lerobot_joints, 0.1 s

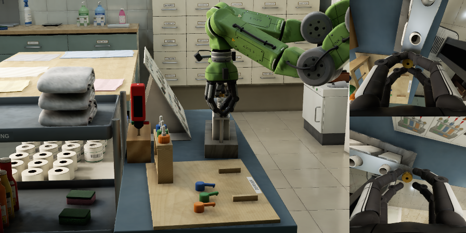R joints 9 -32 81 54 133 129 -166, 446 -254 151, 0 0 -100, 35 -94 0, 20, tips 18 -18 146, 18 18 146, -18 18 146, -18 -18 146. L joints -30 1 30 83 117 152 163, 440 -13 144, -1 0 -100, -96 -27 1, 0, tips 18 6 146, 18 -5 146, -18 -6 146, -18 5 145. Torso joints 791. Base. Camera 433 1471 519, 9 -96 -26, -100 -9 -1
{"right_j1.pos": 8.5, "right_j2.pos": -31.6, "right_j3.pos": 80.7, "right_j4.pos": 53.7, "right_j5.pos": 133.3, "right_j6.pos": 129.2, "right_j7.pos": -165.7, "right_grip.pos": 16, "right_thumb_x.pos": 18.4, "right_thumb_y.pos": -17.8, "right_thumb_z.pos": 146.3, "right_index_x.pos": 18.4, "right_index_y.pos": 17.9, "right_index_z.pos": 146.5, "right_middle_x.pos": -18.4, "right_middle_y.pos": 17.9, "right_middle_z.pos": 146.5, "right_ring_x.pos": -18.4, "right_ring_y.pos": -17.9, "right_ring_z.pos": 146.5, "left_j1.pos": -30.2, "left_j2.pos": 1.3, "left_j3.pos": 30.2, "left_j4.pos": 82.6, "left_j5.pos": 116.9, "left_j6.pos": 151.8, "left_j7.pos": 162.8, "left_grip.pos": 0, "left_thumb_x.pos": 18.3, "left_thumb_y.pos": 5.8, "left_thumb_z.pos": 145.7, "left_index_x.pos": 18.4, "left_index_y.pos": -4.9, "left_index_z.pos": 145.6, "left_middle_x.pos": -18.4, "left_middle_y.pos": -5.5, "left_middle_z.pos": 145.6, "left_ring_x.pos": -18.4, "left_ring_y.pos": 5.4, "left_ring_z.pos": 145.5, "t1.pos": 790.8, "forward.pos": 0.0, "left.pos": 0.0, "turn_left.pos": 0.0}

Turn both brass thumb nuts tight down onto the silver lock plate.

{"right_j1.pos": 8.6, "right_j2.pos": -31.2, "right_j3.pos": 79.3, "right_j4.pos": 54.0, "right_j5.pos": 134.3, "right_j6.pos": 127.8, "right_j7.pos": -164.8, "right_grip.pos": 16, "right_thumb_x.pos": 18.4, "right_thumb_y.pos": -18.1, "right_thumb_z.pos": 146.1, "right_index_x.pos": 18.4, "right_index_y.pos": 18.2, "right_index_z.pos": 146.6, "right_middle_x.pos": -18.4, "right_middle_y.pos": 18.2, "right_middle_z.pos": 146.6, "right_ring_x.pos": -18.4, "right_ring_y.pos": -18.2, "right_ring_z.pos": 146.6, "left_j1.pos": -30.2, "left_j2.pos": 1.4, "left_j3.pos": 29.6, "left_j4.pos": 83.2, "left_j5.pos": 117.5, "left_j6.pos": 150.9, "left_j7.pos": 163.5, "left_grip.pos": 0, "left_thumb_x.pos": 18.0, "left_thumb_y.pos": -4.6, "left_thumb_z.pos": 140.6, "left_index_x.pos": 18.4, "left_index_y.pos": 11.1, "left_index_z.pos": 137.5, "left_middle_x.pos": -18.4, "left_middle_y.pos": 9.8, "left_middle_z.pos": 138.2, "left_ring_x.pos": -18.4, "left_ring_y.pos": -9.8, "left_ring_z.pos": 138.1, "t1.pos": 790.8, "forward.pos": 0.0, "left.pos": 0.0, "turn_left.pos": 0.0}
